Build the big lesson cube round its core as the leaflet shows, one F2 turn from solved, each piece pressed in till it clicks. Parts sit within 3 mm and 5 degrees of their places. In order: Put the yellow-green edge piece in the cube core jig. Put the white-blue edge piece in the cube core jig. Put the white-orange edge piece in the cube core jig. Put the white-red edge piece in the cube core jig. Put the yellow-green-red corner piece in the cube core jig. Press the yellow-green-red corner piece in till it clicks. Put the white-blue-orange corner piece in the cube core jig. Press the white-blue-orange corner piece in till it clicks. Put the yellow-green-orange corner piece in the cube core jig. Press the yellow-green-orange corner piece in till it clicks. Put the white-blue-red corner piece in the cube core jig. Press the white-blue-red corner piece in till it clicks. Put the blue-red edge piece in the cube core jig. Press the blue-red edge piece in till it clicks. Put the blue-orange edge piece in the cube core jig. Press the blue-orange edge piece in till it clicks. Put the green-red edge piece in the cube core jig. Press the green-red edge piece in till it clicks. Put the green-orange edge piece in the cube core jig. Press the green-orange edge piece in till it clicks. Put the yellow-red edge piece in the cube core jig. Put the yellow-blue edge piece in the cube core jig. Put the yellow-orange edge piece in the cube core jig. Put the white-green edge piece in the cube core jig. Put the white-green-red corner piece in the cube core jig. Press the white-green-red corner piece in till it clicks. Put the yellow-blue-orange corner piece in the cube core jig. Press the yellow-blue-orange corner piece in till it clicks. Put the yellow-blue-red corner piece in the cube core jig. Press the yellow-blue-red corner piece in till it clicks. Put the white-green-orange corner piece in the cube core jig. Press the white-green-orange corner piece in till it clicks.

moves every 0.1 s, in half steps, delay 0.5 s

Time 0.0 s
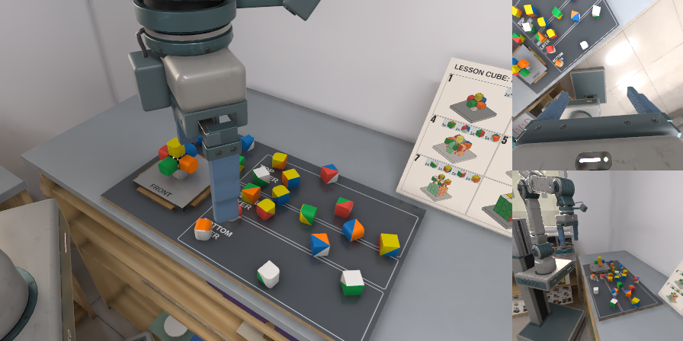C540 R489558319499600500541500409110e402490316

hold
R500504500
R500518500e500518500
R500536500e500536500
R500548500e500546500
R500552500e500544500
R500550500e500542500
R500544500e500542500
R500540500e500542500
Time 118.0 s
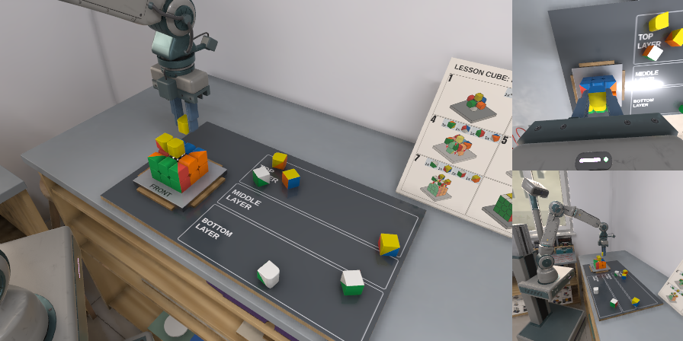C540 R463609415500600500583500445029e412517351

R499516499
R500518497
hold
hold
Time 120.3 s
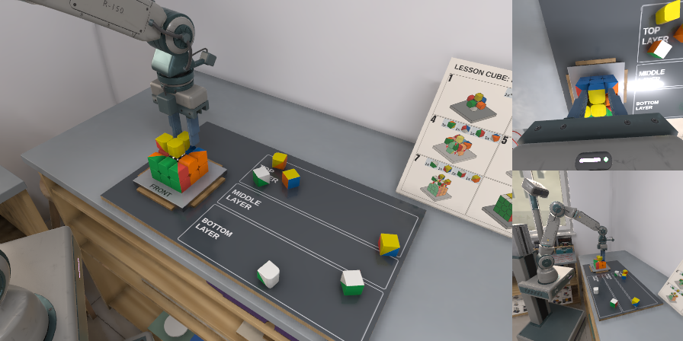C540 R462615413500600500583500445038e412517352

R624538507500576500500
R620546502501578499500
R612550499501578499500
R585548500501568499500e551564543
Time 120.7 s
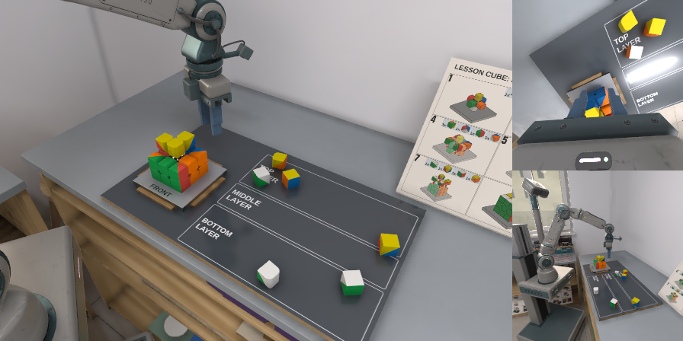C540 R478612417500600500552500414038e416522360

R554540499501554499500
R524522499501530499500
R507508499501510499500
hold
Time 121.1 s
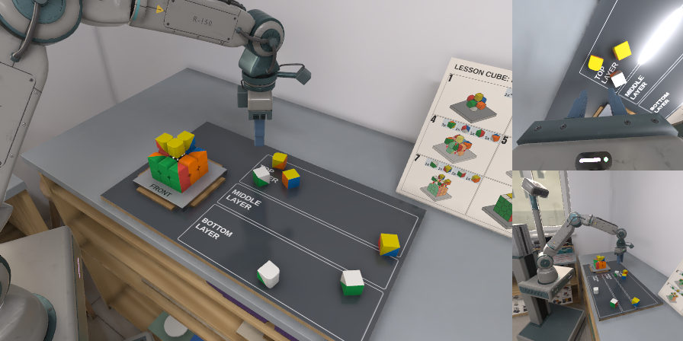C540 R501619419499600500504500400038e430535374

hold
R500514503500500500500
R498528504
R497540503
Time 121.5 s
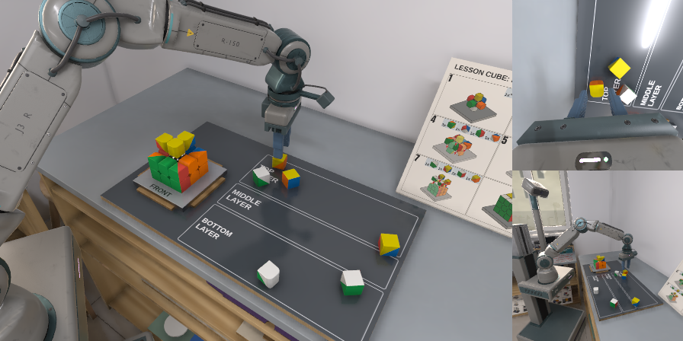C540 R514627419499600500465500406038e439545380

R499540501
R500530500
R500518500
hold
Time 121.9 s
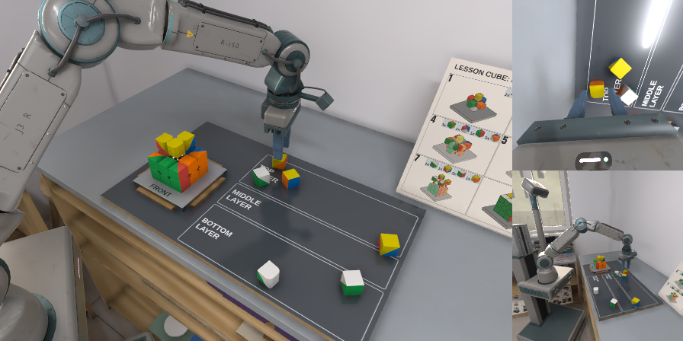C540 R514629419500600500465500406038e439545381

R500502500
R500500500500502500461
hold
hold
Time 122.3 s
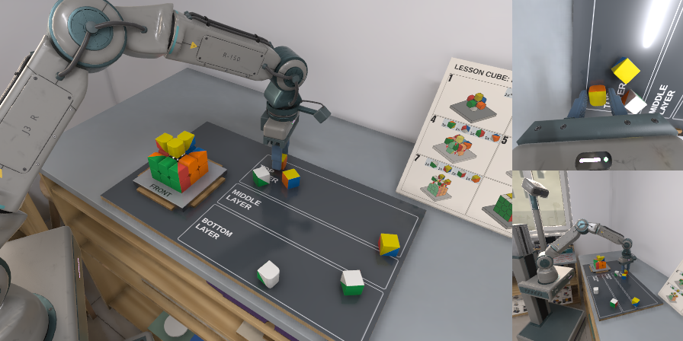C540 R514636419500600500465500406038e440548382

hold
hold
hold
R500476500
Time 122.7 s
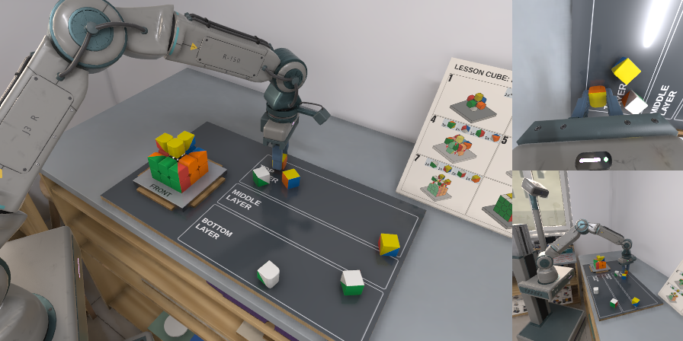C540 R514637419500600500464500407029e440548382

R496450498
R475432488500504500500
R448430474500510500500
R423434462500512500500
R405444455500512500500
R395454453499512501500e411430444
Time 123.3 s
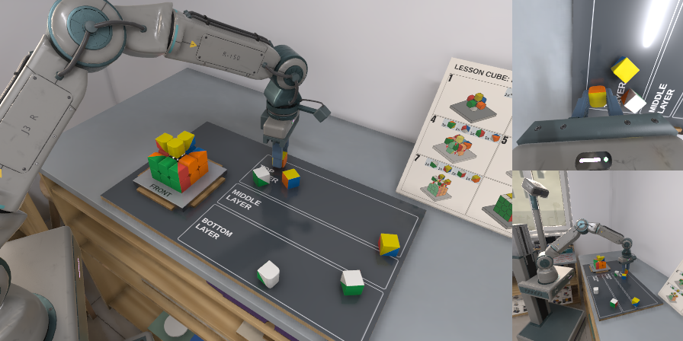C540 R514634419500600500464500407029e440548382

R391458451499514501500
R388464454499514501500
R391470460499512501500
R405482474499510501500
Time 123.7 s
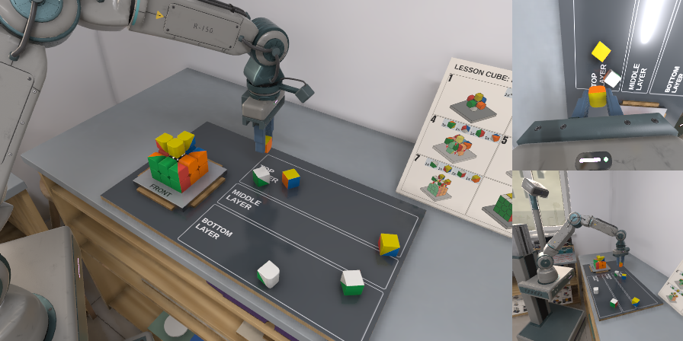C540 R502620413500600501458501409029e429536376

R428490488499510501500
R461496496
hold
hold
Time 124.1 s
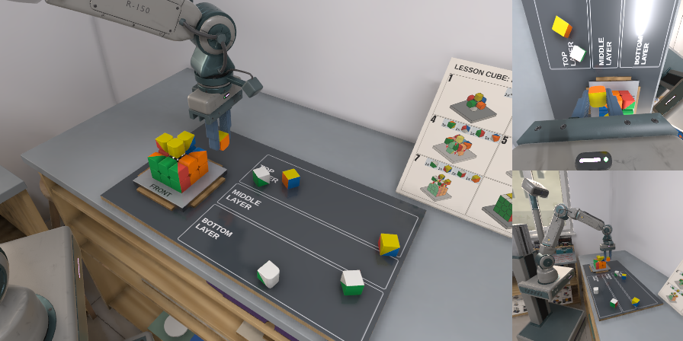C540 R481612405501600501450501413029e412521361

hold
R496518504
R490536507500498500500
R490540507
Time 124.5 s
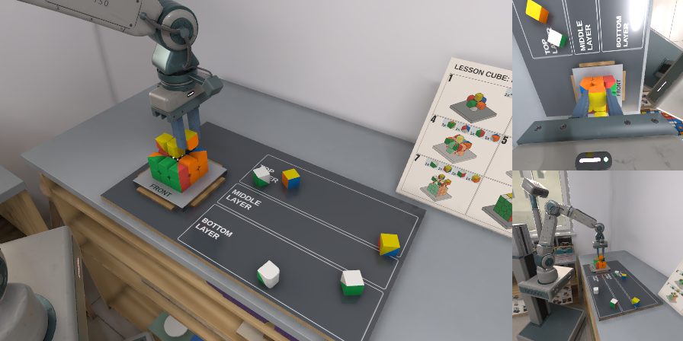C540 R466609401500600500445500417029e405515348

R494530503
R496522501
R497516503
R499516501
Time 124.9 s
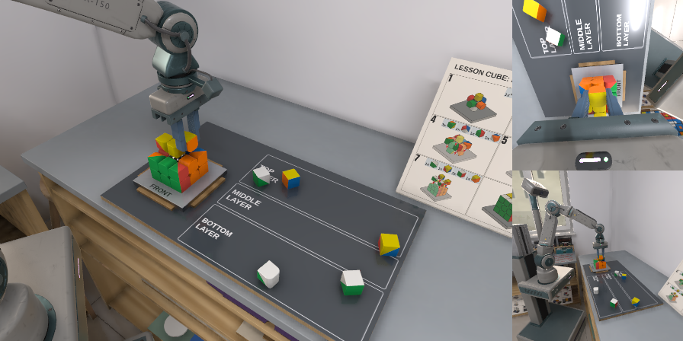C540 R465612401500600500445500416029e405516349

R499520501
hold
R499516501
R499506501
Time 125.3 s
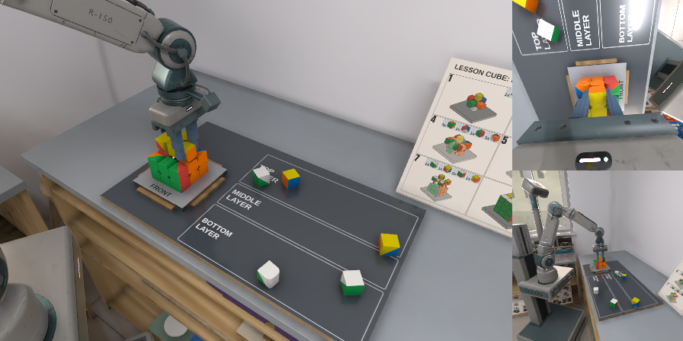C540 R464618402500600500446500416029e405517353

R500496500
R500494500
hold
hold
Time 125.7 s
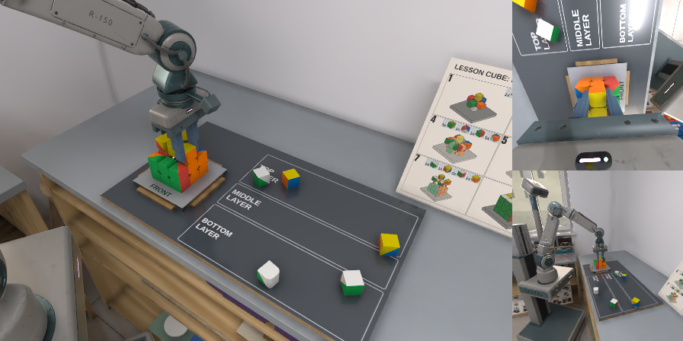C540 R464619402500600500445500416028e405517353

R499494501501500499510
hold
hold
hold
hold
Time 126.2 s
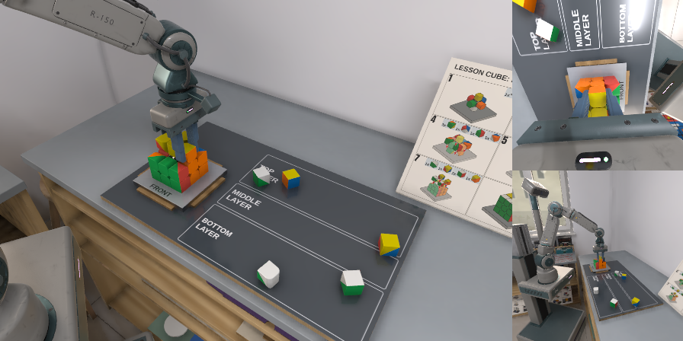C540 R464619402500600499445499416028e405517353

hold
R503478497
R509460489
R532462459501504501500e505492476
R557480430501510501500e513494479
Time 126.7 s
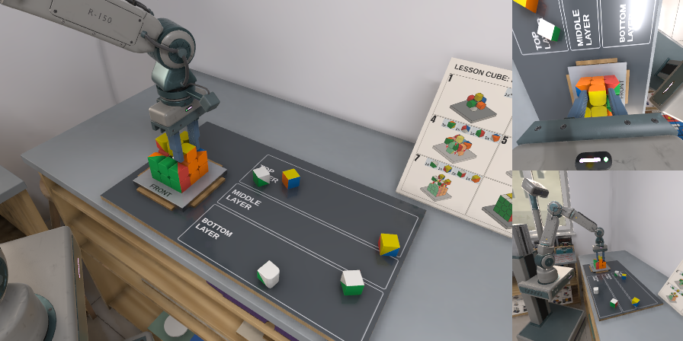C540 R464618402500600500446500416038e405517353

R572498407500512500500
R574510395497510500500
R573520390497508500500
R573524390500508500500
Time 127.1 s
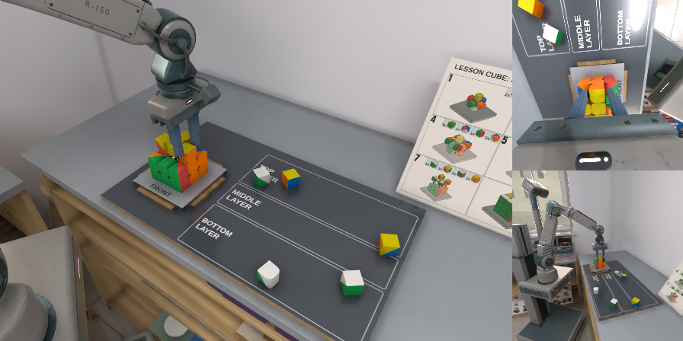C540 R465612401501600500445500416038e405516350

R571528392500510500500
R570532390499510499500
R568536392499510499500
R564540396499510499500
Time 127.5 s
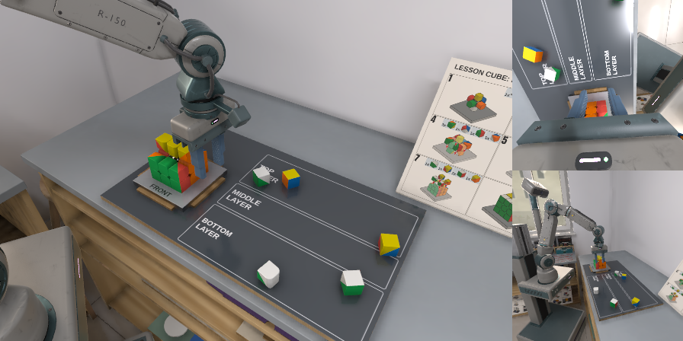C540 R478612384500600500440500420038e409515346

R552542418499510499500e560526523
R534538443500508500500
R518524469
R506508489499502499500
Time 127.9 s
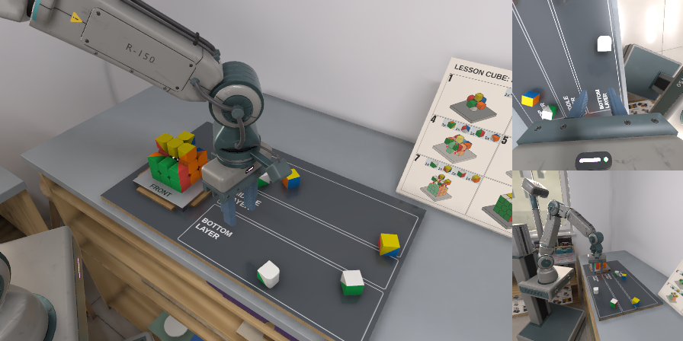C540 R495619358500600500434500425038e418517347

hold
hold
R504512504
R505526509
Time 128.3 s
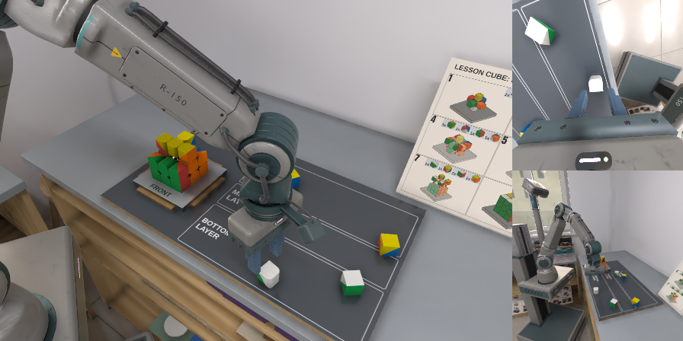C540 R505626343499600500429500429038e431521351

R504538507
R500542503
R500532500
R500518500
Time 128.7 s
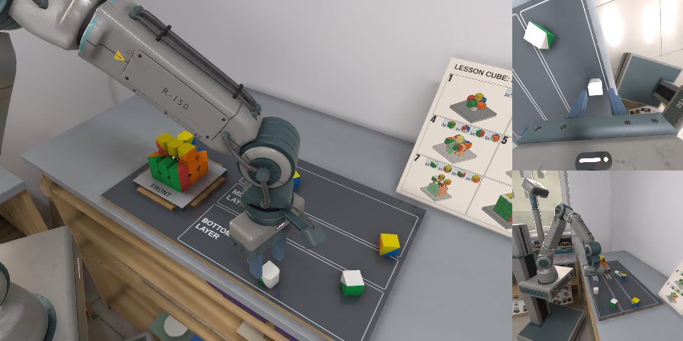C540 R506628342500600500429500430038e432522351

R500506500
hold
hold
R500500500500500500461
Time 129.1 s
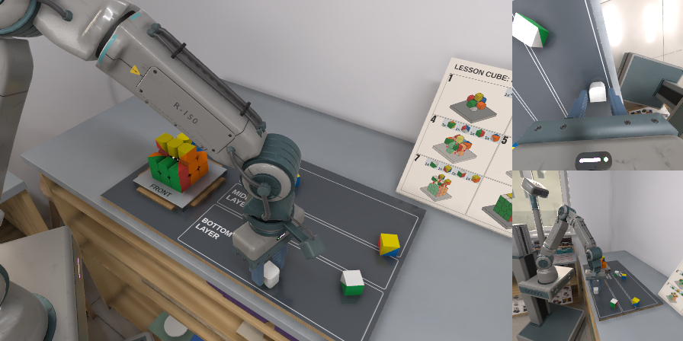C540 R506636343500600500429500430038e436525354

hold
hold
hold
hold
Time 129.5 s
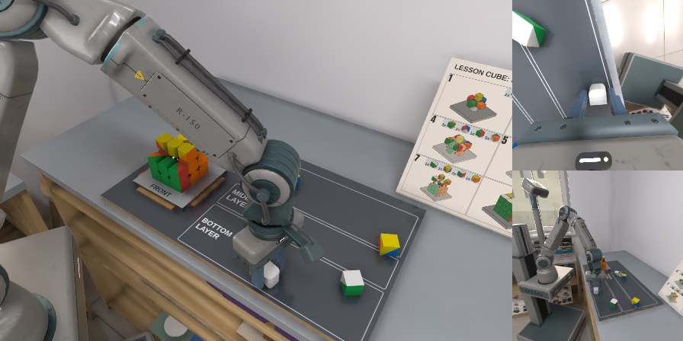C540 R506637343500600500429500430038e437525354

hold
R500472500500498500500
R496444504500490500500
R477424519500464500500
R456422538500440500500
R435430556500430500500
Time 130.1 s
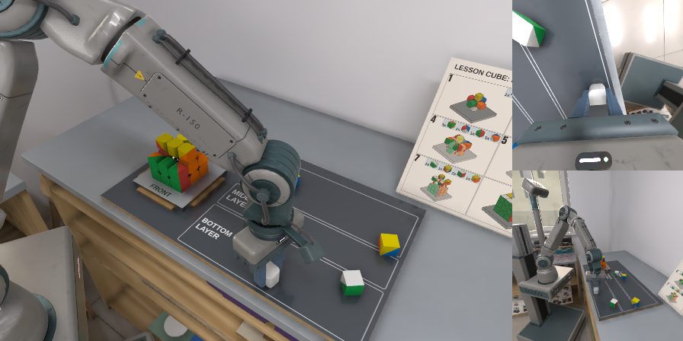C540 R506637343500600500429500430028e437526354

R420442570500428503500
R414456578499430501500
R411464584499432501500
R410470585501434501500
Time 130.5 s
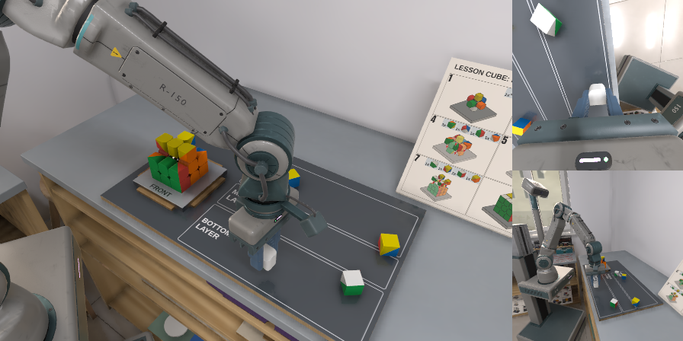C540 R503625346500600500442500418028e430521350

R410474585501436501500
R411476586500434500500
R411480589500432500500
R414484592500430503500
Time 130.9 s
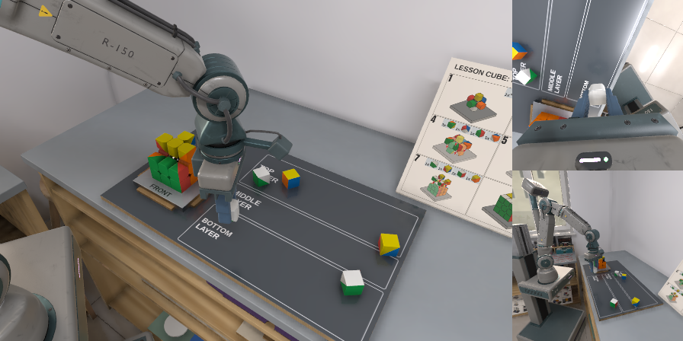C540 R486613361501600500491500400028e415513336

R419488590500428503500
R444494575500434500500
R467498553500448500500
R488500528501470501500
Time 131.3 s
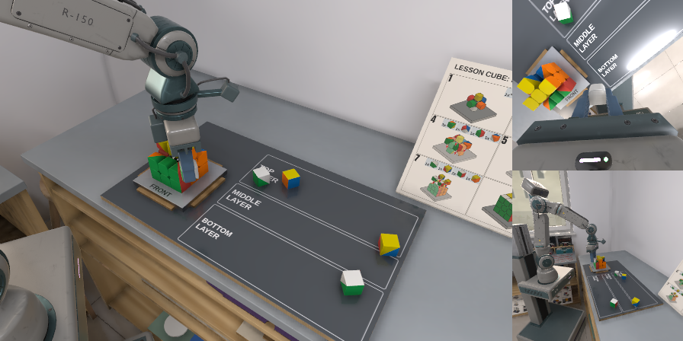C540 R467608379501600500539500408028e408511326

hold
hold
hold
R501516501
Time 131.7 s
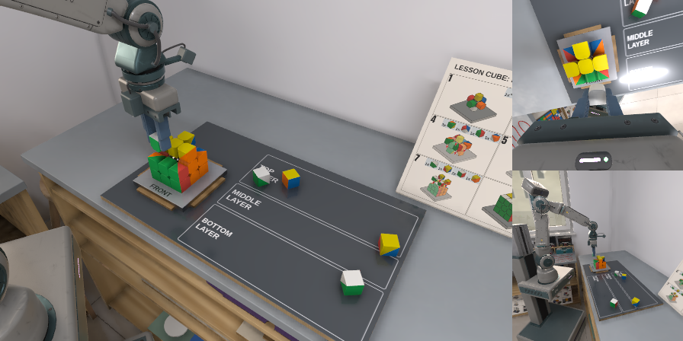C540 R453606396500600499578499438028e406511329

R503532503
R503540503
R504540502e496506528
R506534503
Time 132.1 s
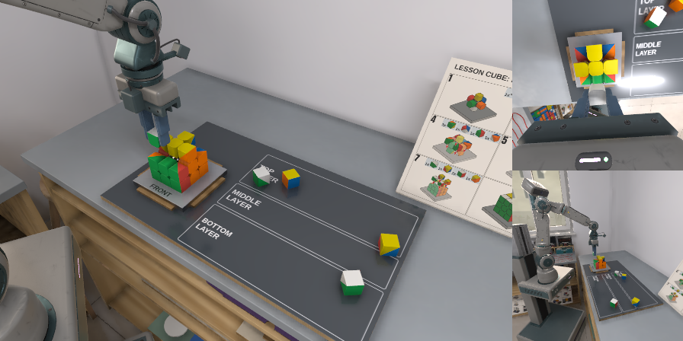C540 R452606398500600500583500445028e406511331

R503528506
R503522503
R503518503
R501516501
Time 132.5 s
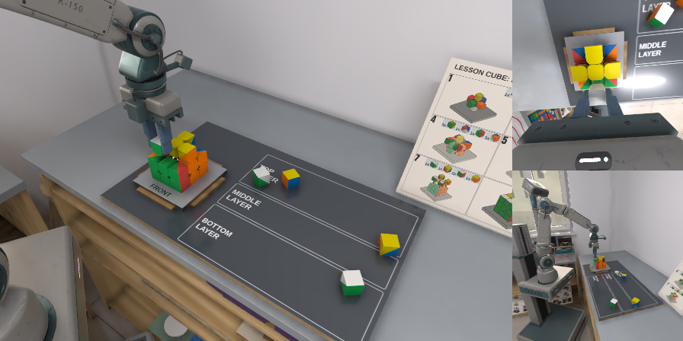C540 R452612398499600500583500445028e407512335

R501518499
R501520499
R501516499
R500506497
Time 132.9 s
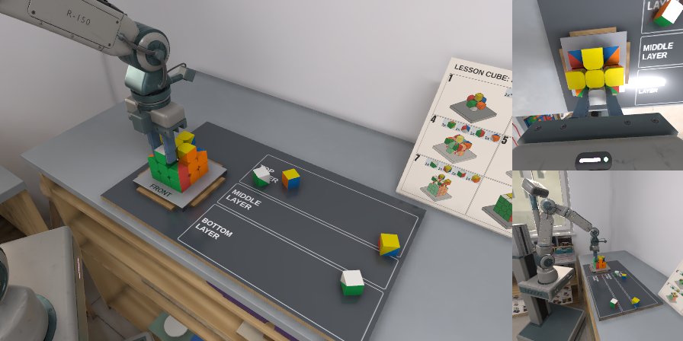C540 R453618399500600500583500445028e406513340

R500496497
R500494497
hold
hold
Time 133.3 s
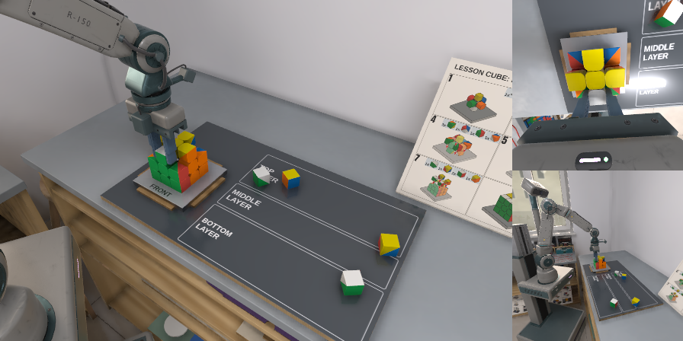C540 R453619400500600500583500445028e407513341

R500494497499500499510
hold
R500494497500500500500
hold
hold
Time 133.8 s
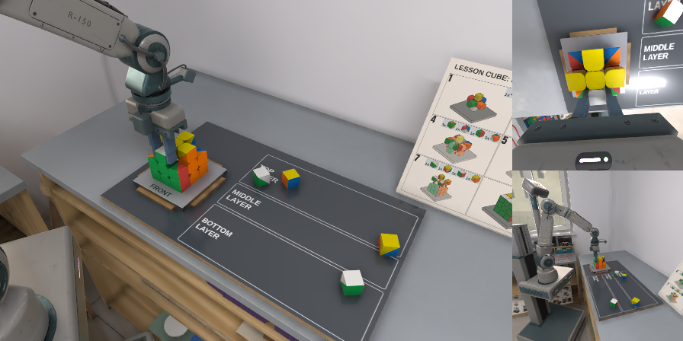C540 R453619400500600500583500445028e407513340

hold
R500480500500502500500
R507462496500506500500
R535464476500516500500
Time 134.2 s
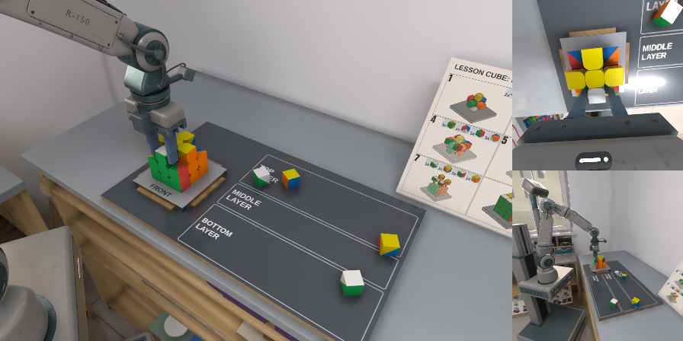C540 R453618399500600500583500445038e406513340

R568480455500526500500
R592490438500528500500
R603496431500528500500
R607500427500528500500
R607504427500526500500
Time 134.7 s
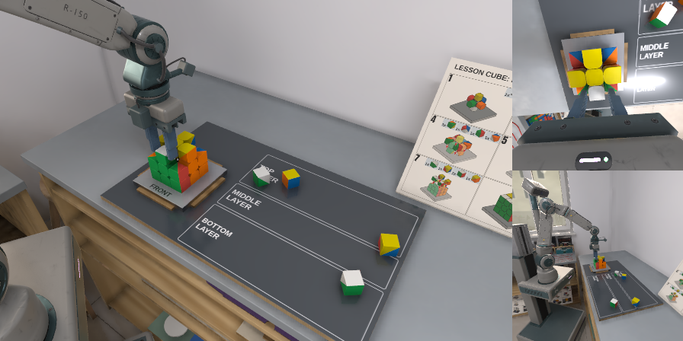C540 R453614399500600500582500443038e406512337

R607506427500526500500
R607506427499524499500e548522545
R608508428499524499500
R605510428499524499500
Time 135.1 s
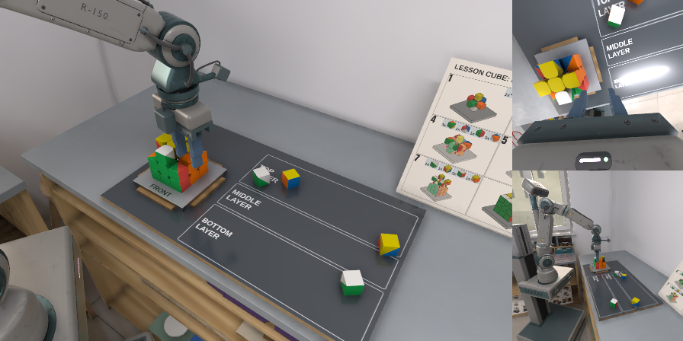C540 R471611387500600500570500428038e410513337

R607512427499526499500
R605514428500526500500
R605518428500526500500
R605522428499526499500
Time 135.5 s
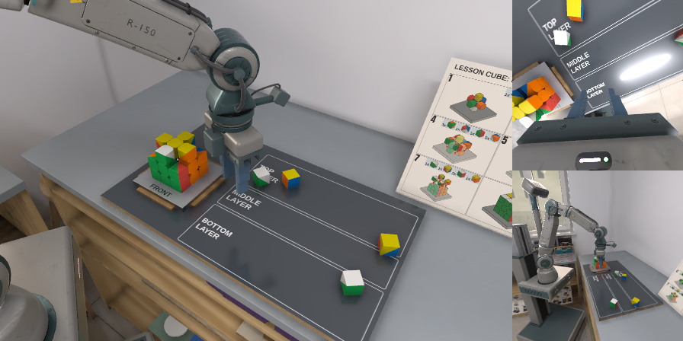C540 R494612372500600500555501416038e419516345

R603526431500526497500
R598532435500528497500e589562498
R577540447500528500500
R551542466500524500500
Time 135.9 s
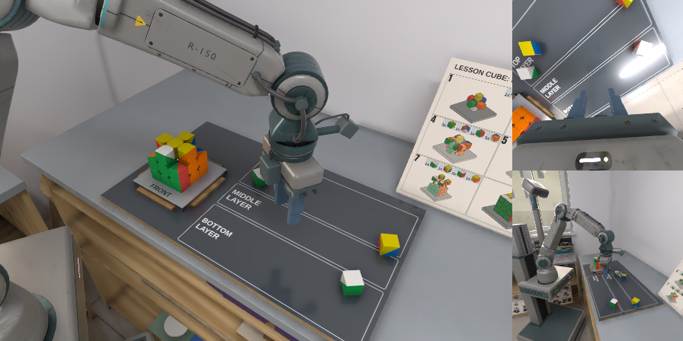C540 R514614359499600500540500409038e435524351

R525526485500514497500
hold
R499500501
hold
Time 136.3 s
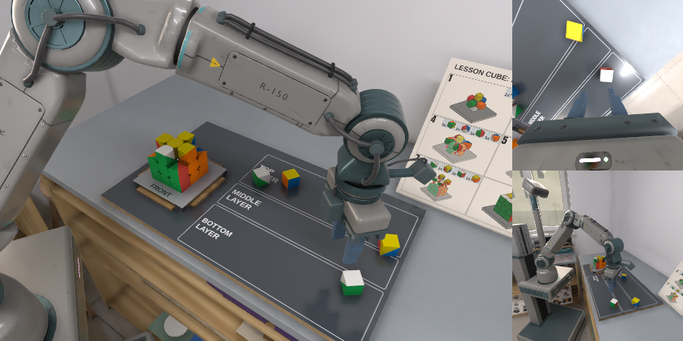C540 R539620342500600500519500402038e455536352

hold
R500504506
R501512507
R501522510
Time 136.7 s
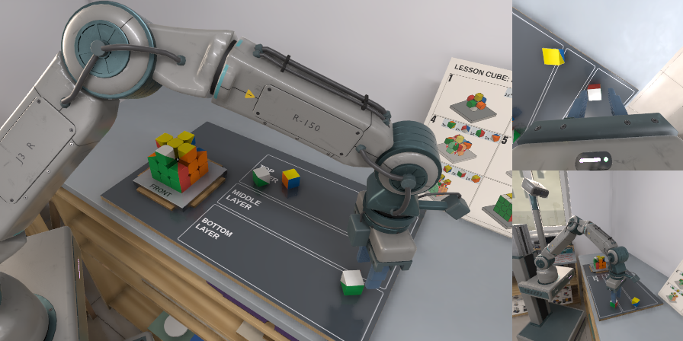C540 R546626338500600500508500400038e463542351

R503530509
R501530507500502500500
R499528501
R499520499
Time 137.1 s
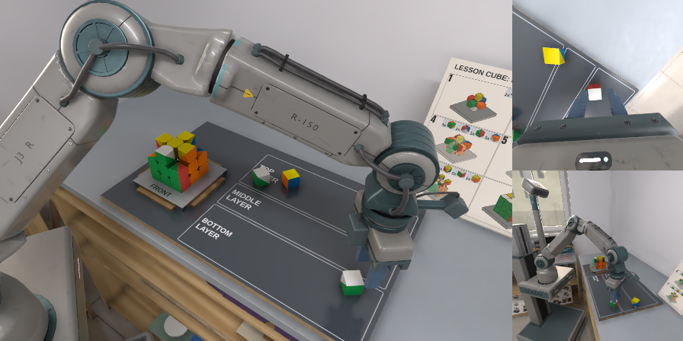C540 R545626338500600500508500400038e462542352

R500514500
hold
R500502500
R500500500500500500461
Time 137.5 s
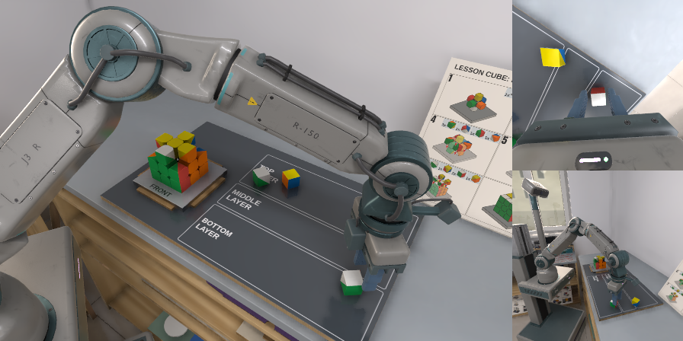C540 R546632340500600500507500400038e464544353

hold
hold
hold
hold
